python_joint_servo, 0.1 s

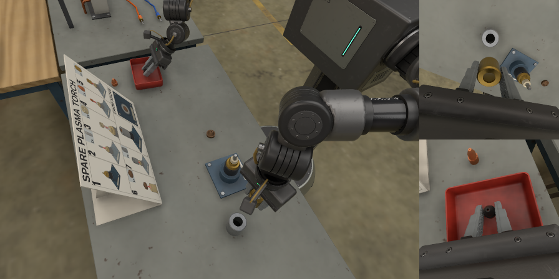R joints 84 53 -107 105 -44 -44 -41, 618 -385 878, 65 -13 -75, -19 -98 1, 22. L joints 118 27 -125 80 -73 28 147, 603 304 1048, 0 0 -100, 13 -99 0, 37. Torso joints 738. Camera 849 409 1629, -33 -43 -84, -86 50 8
right.servo_j([1.463, 0.932, -1.865, 1.832, -0.770, -0.771, -0.712])
right.gripper.move(0.022)
left.servo_j([2.057, 0.475, -2.182, 1.401, -1.276, 0.483, 2.569])
left.gripper.move(0.037)
torso.move(0.738)

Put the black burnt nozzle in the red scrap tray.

right.servo_j([1.448, 0.931, -1.868, 1.827, -0.745, -0.779, -0.728])
right.gripper.move(0.000)
left.servo_j([2.058, 0.475, -2.181, 1.401, -1.277, 0.483, 2.569])
left.gripper.move(0.000)
